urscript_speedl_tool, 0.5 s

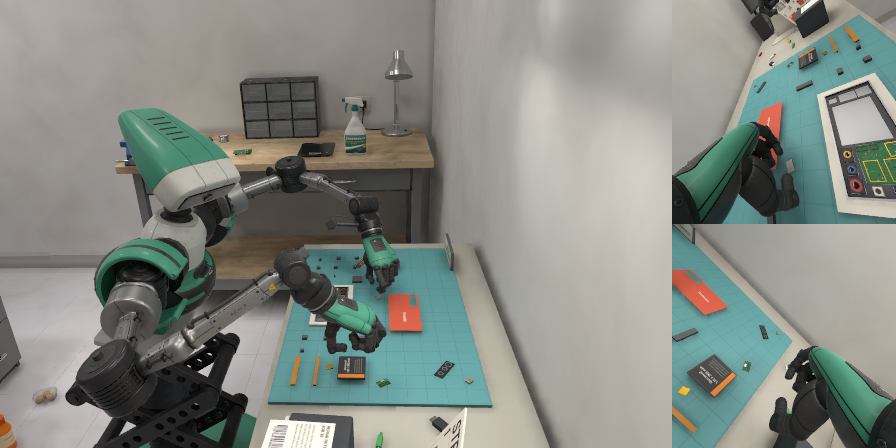R 10 617 808, 0 100 0, 99 0 12, 16, tips 17 25 106, 17 69 107, 6 43 74, -10 40 66, -22 39 60. L 76 720 1207, 0 100 0, -35 0 94, 17, tips 17 -25 106, 17 -69 108, 6 -44 74, -10 -40 66, -22 -40 59. Base. Camera 752, -2 40 92, 100 4 0

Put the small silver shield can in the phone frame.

speedl(in_tool([0.000, 0.000, 0.000, 0.00, 0.00, 0.00]), a=5) # right
rq_move(213) # right
set_thumb([0.000, 0.000, 0.000]) # right
set_index([0.000, 0.000, 0.000]) # right
set_middle([0.000, 0.000, 0.000]) # right
set_ring([0.000, 0.000, 0.000]) # right
set_little([0.000, 0.000, 0.000]) # right
speedl(in_tool([-0.010, -0.008, 0.016, -0.02, 0.00, 0.11]), a=5) # left
rq_move(211) # left
set_thumb([0.000, 0.000, 0.000]) # left
set_index([0.000, 0.000, 0.000]) # left
set_middle([0.000, 0.000, 0.000]) # left
set_ring([0.000, 0.000, 0.000]) # left
set_little([0.001, 0.002, 0.003]) # left
set_base([0.000, 0.000, 0.000])
